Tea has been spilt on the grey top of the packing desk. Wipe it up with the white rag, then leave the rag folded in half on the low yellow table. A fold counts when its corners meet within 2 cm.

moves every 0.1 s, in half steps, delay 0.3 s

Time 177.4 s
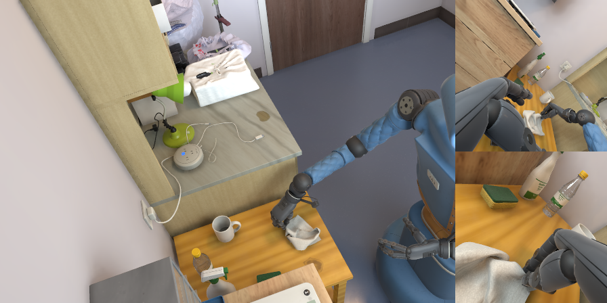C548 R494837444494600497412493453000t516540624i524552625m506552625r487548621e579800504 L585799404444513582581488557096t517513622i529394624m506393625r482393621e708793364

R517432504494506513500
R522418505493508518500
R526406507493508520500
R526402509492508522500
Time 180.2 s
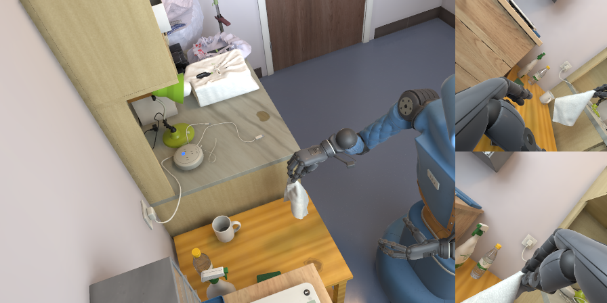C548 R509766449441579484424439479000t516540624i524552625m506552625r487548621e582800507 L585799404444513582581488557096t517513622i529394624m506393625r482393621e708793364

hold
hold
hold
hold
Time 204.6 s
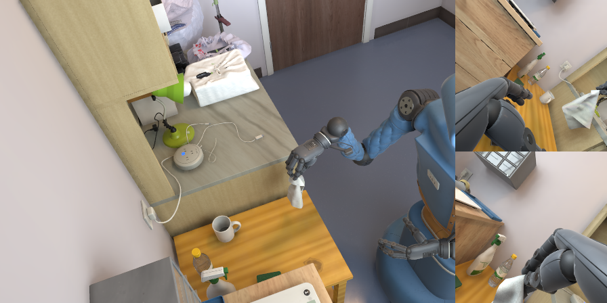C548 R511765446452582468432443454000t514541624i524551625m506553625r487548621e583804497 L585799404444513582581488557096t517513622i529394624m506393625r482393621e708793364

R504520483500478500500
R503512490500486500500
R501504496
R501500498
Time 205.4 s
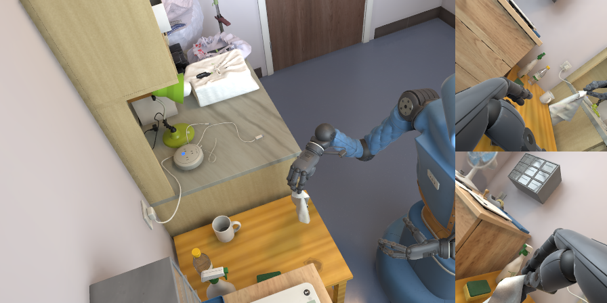C548 R512773440462583458444444439000t514541624i524551625m506553625r487548621e586804501 L585799404444513582581488557096t517513622i529394624m506393625r482393621e708793364

hold
hold
hold
hold
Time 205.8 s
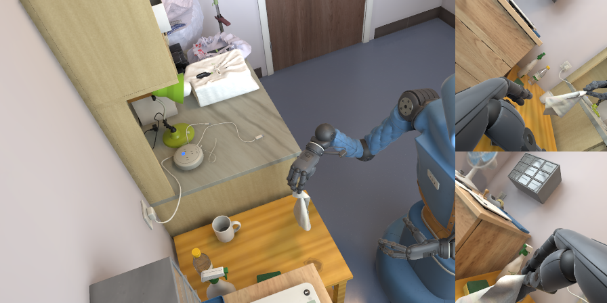C548 R512773440462583458444444439000t514541624i524551625m506553625r487548621e586804501 L585799404444513582581488557096t517513622i529394624m506393625r482393621e708793364

hold
hold
hold
hold
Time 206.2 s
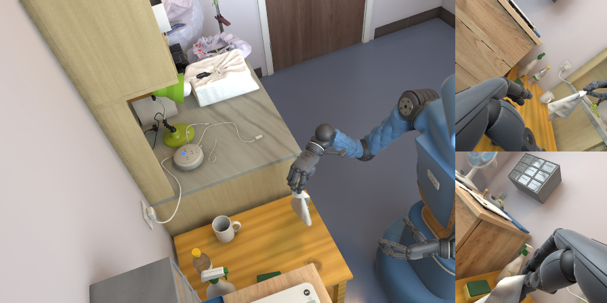C548 R512773440462583458444444439000t514541624i524551625m506553625r487548621e586804501 L585799404444513582581488557096t517513622i529394624m506393625r482393621e708793364

hold
hold
hold
hold
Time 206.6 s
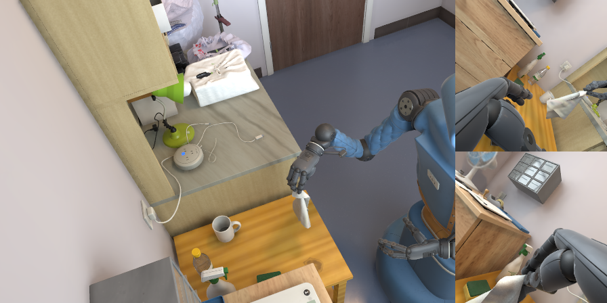C548 R512773440462583458444444439000t514541624i524551625m506553625r487548621e586804501 L585799404444513582581488557096t517513622i529394624m506393625r482393621e708793364

hold
hold
hold
hold
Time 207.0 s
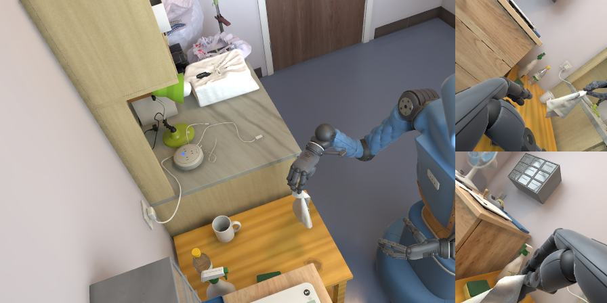C548 R512773440462583458444444439000t514541624i524551625m506553625r487548621e586804501 L585799404444513582581488557096t517513622i529394624m506393625r482393621e708793364

hold
hold
hold
hold
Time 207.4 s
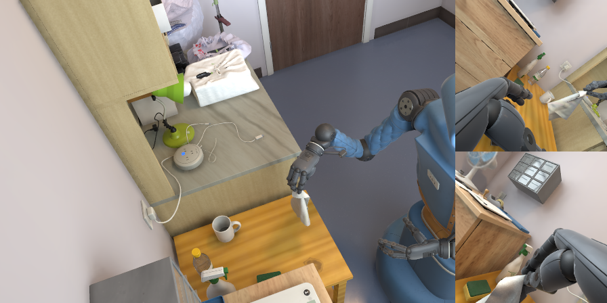C548 R512773440462583458444444439000t514541624i524551625m506553625r487548621e586804501 L585799404444513582581488557096t517513622i529394624m506393625r482393621e708793364

hold
hold
hold
hold
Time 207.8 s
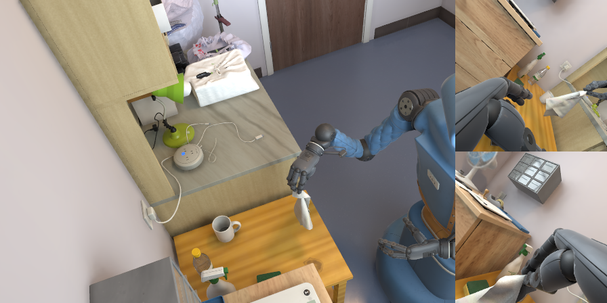C548 R512773440462583458444444439000t514541624i524551625m506553625r487548621e586804501 L585799404444513582581488557096t517513622i529394624m506393625r482393621e708793364

hold
hold
hold
hold
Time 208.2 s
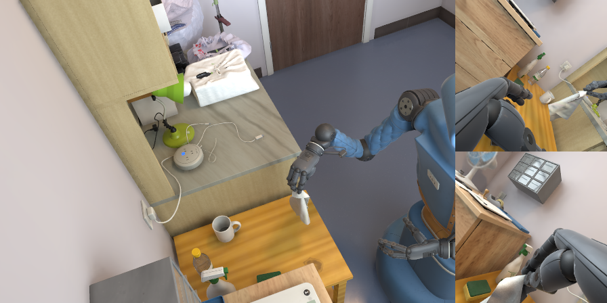C548 R512773440462583458444444439000t514541624i524551625m506553625r487548621e586804501 L585799404444513582581488557096t517513622i529394624m506393625r482393621e708793364

hold
hold
hold
hold
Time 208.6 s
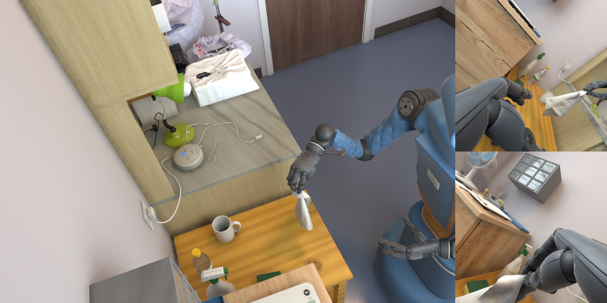C548 R512773440462583458444444439000t514541624i524551625m506553625r487548621e586804501 L585799404444513582581488557096t517513622i529394624m506393625r482393621e708793364

hold
hold
hold
hold
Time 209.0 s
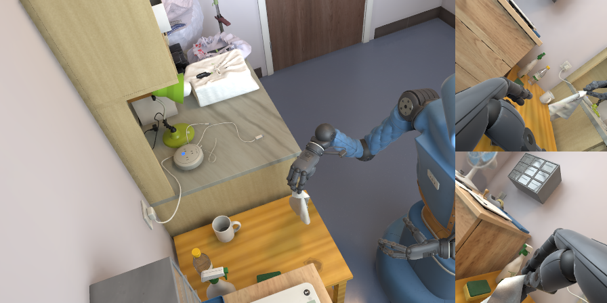C548 R512773440462583458444444439000t514541624i524551625m506553625r487548621e586804501 L585799404444513582581488557096t517513622i529394624m506393625r482393621e708793364

hold
hold
hold
hold
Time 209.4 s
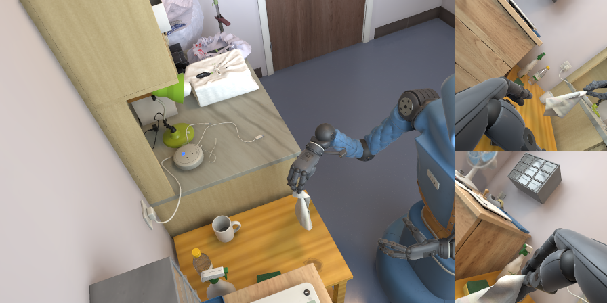C548 R512773440462583458444444439000t514541624i524551625m506553625r487548621e586804501 L585799404444513582581488557096t517513622i529394624m506393625r482393621e708793364

hold
hold
hold
hold
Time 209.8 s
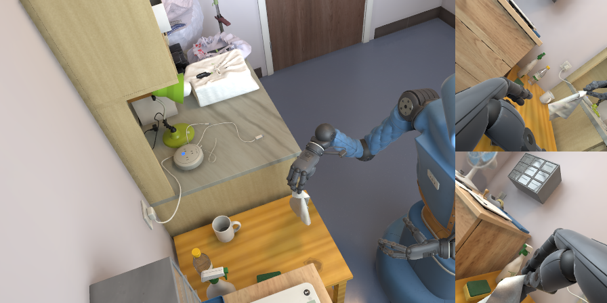C548 R512773440462583458444444439000t514541624i524551625m506553625r487548621e586804501 L585799404444513582581488557096t517513622i529394624m506393625r482393621e708793364

hold
hold
hold
hold
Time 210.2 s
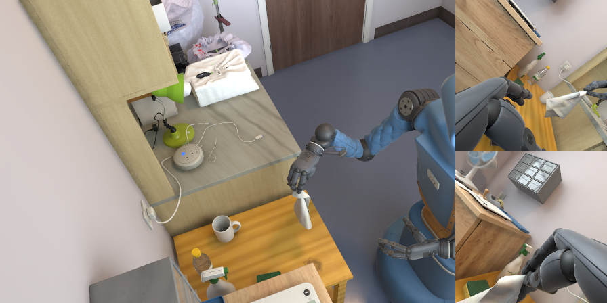C548 R512773440462583458444444439000t514541624i524551625m506553625r487548621e586804501 L585799404444513582581488557096t517513622i529394624m506393625r482393621e708793364

hold
hold
hold
hold
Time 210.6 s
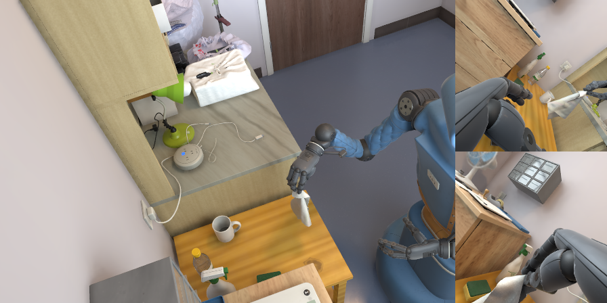C548 R512773440462583458444444439000t514541624i524551625m506553625r487548621e586804501 L585799404444513582581488557096t517513622i529394624m506393625r482393621e708793364

hold
hold
hold
hold
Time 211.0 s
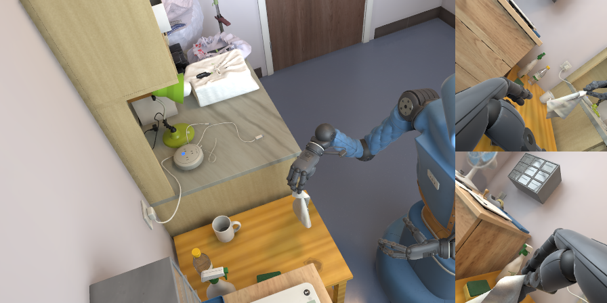C548 R512773440462583458444444439000t514541624i524551625m506553625r487548621e586804501 L585799404444513582581488557096t517513622i529394624m506393625r482393621e708793364

hold
hold
hold
hold
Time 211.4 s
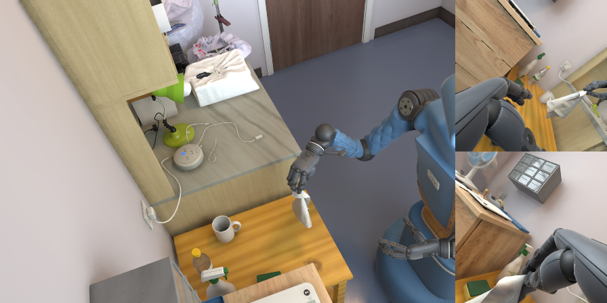C548 R512773440462583458444444439000t514541624i524551625m506553625r487548621e586804501 L585799404444513582581488557096t517513622i529394624m506393625r482393621e708793364

hold
hold
hold
hold
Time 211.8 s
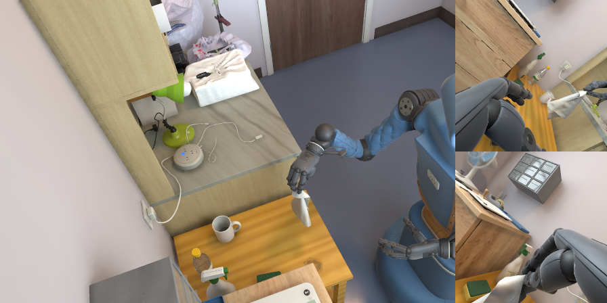C548 R512773440462583458444444439000t514541624i524551625m506553625r487548621e586804501 L585799404444513582581488557096t517513622i529394624m506393625r482393621e708793364

hold
hold
hold
hold
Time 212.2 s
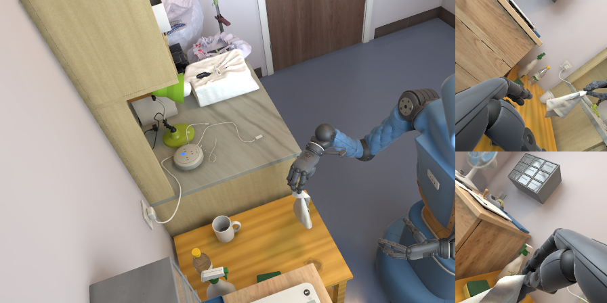C548 R512773440462583458444444439000t514541624i524551625m506553625r487548621e586804501 L585799404444513582581488557096t517513622i529394624m506393625r482393621e708793364

hold
hold
hold
Le495506485
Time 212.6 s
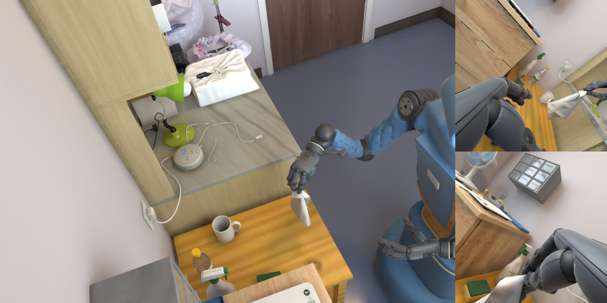C548 R512773440462583458444444439000t514541624i524551625m506553625r487548621e586804501 L585799404444513582581488557096t517513622i529394624m506393625r482393621e708793364

Le492508472
Le491508471
Le489506472
Le489506472
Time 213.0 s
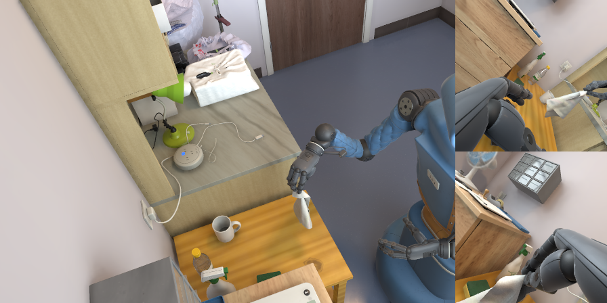C548 R511773440462583458444444439000t514541624i524551625m506553625r487548621e585804501 L585799404444513582581488557096t517513622i529394624m506393625r482393621e707793361

Le489508472
Le487508473
Le487506473
Le485506471
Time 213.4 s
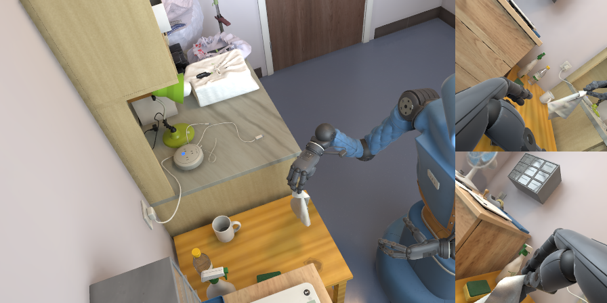C548 R512773440462583458444444439000t514541624i524551625m506553625r487548621e586804501 L585799404444513582581488557096t517513622i529394624m506393625r482393621e706794355

Le484506470
Le485506469
Le481506467
Le480504465
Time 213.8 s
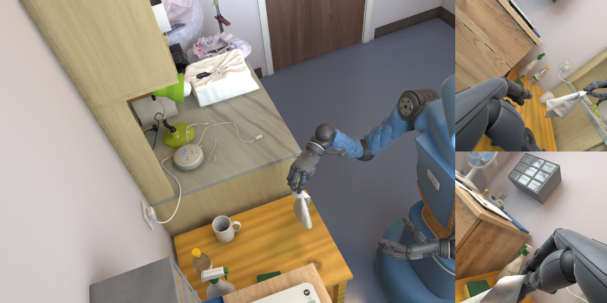C548 R512773440462583458444444439000t514541624i524551625m506553625r487548621e585804501 L585799404444513582581488557096t517513622i529394624m506393625r482393621e703795349

Le477504462
Le476504461
Le470506458
Le467504456
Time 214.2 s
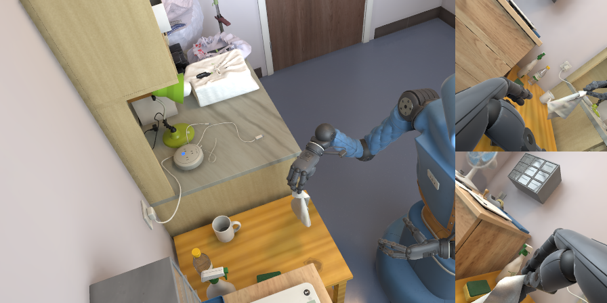C548 R512773440462583458444444439000t514541624i524551625m506553625r487548621e586804501 L585799404444513582581488557096t517513622i529394624m506393625r482393621e700796342

Le464502453
Le458502451
Le454500450
Le450498451
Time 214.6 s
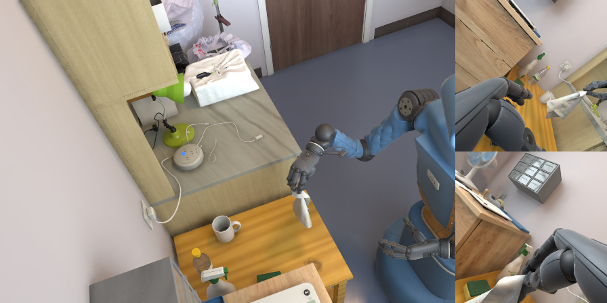C548 R512773440462583458444444439000t514541624i524551625m506553625r487548621e586804501 L585799404444513582581488557096t517513622i529394623m506393625r482393621e693796333

Le448496453
Le446496456
Le443496459
Le442494460
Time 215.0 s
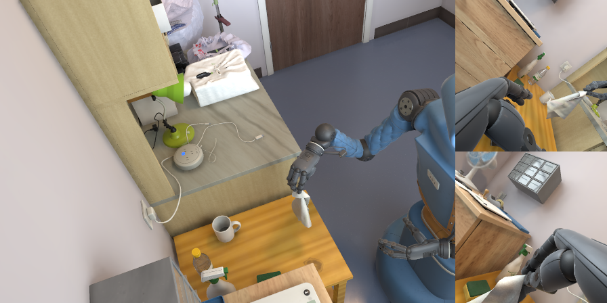C548 R512773440462583458444444439000t514541624i524551625m506553625r487548621e586804501 L585799404444513582581488557096t517513622i529394623m506393625r482393621e683796322

Lr500501500e441490465
L486498504497500500500t500495502i499506501m500506500r501506500e445502484
L462500510494496500500t500489502i499511501m500512500r501512500e448520511
L444500516492494501500i499511501m500512500r501512500e447530528
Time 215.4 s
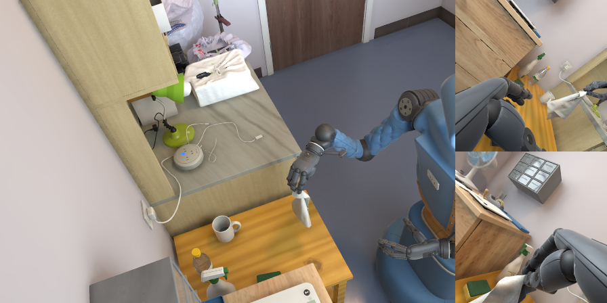C548 R511773440462583458444444439000t514541624i524551625m506553625r487548621e586804501 L585799404444513582581488557096t517513622i529394623m506393625r482393621e671794314

L437500517489494498500t500489500i499512500m500512500r501512500e442530534
L433500519489494498500t500490500i499512500m500512500r501512500e436528537
L432500518487492500500t500490500i499511500m500512500r501512500e435526539
L433502519489492498500t500488500i499511500m500512500r501512500e438522542
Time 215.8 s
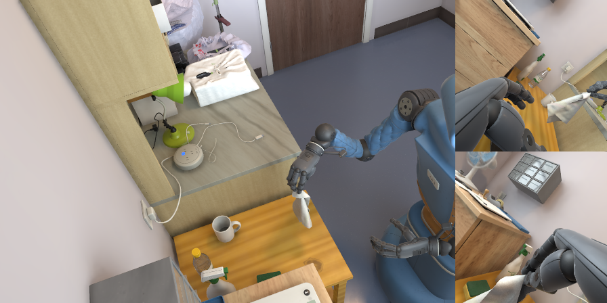C548 R512773440462583458444444439000t514541624i524551625m506553625r487548621e586804501 L574800406441518579579491561078t517501624i528407625m506406625r483407621e659800318

L434502522489492498500t500489500i499511500m500512500r501511500e438518544
L437502525489492498500t500490500i500505500m500505500r500505500e440516549
L440504527490492497500t500497500i500504500m500505500r500504500e443514551
L446504530490492497500t500492499i500506499m500503499e447510552
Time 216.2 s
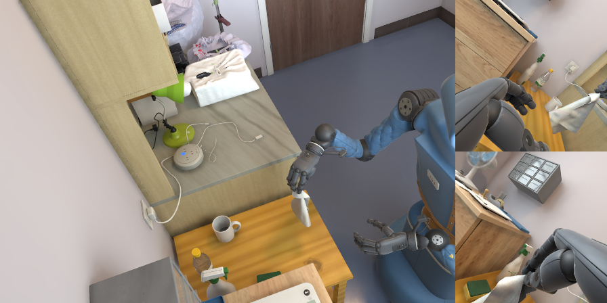C548 R512773440462583458444444439000t514541624i524551625m506553625r487548621e586804501 L558801411437525573575496566049t517488624i526422625m506421625r485422621e646805328

L453504531491492498500t500500499i500502500m500502500e453506552
R503496500 L460506531493490496500t500496500i500503500m500502500e458506551
L463506534494490495500t499500500i500498500m500500501e454500550
L463506537494492495500t500499500e454496550
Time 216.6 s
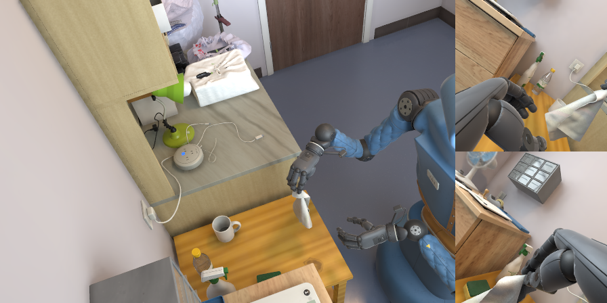C548 R511773441462583458444444439000t514541624i524551625m506553625r487548621e586804501 L545803417433532567571500571036t517480623i526428624m506426624r485425621e634807339

L466508539494490495500m500499500e460496555
L469508542495490493500
L469508542495490493500
L470506535495492496500
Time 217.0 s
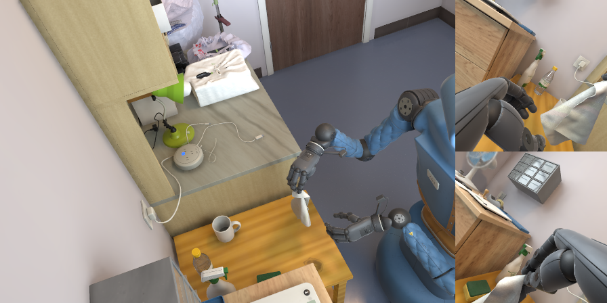C548 R512773441462583458444444439000t514541624i524551625m506553625r487548621e586804501 L536805425430538560565500576037t517480623i526426624m506426625r485426621e625807351

L473504525497494497500e467486532
L477502515e463482513
L478500507498498499500e466482505
L478498505e470484504
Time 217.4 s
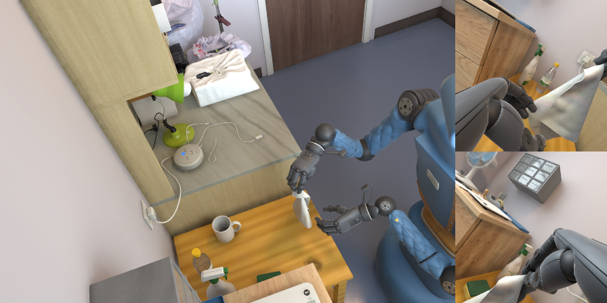C548 R512773441462583458444444439000t514541624i524551625m506553625r487548621e586804501 L529808433428542554560500580037t517480623i526426624m506426625r485426621e619805363

L477498502e472484499
L476498498e474484496
L477496496e474484496
L479496497e474484496
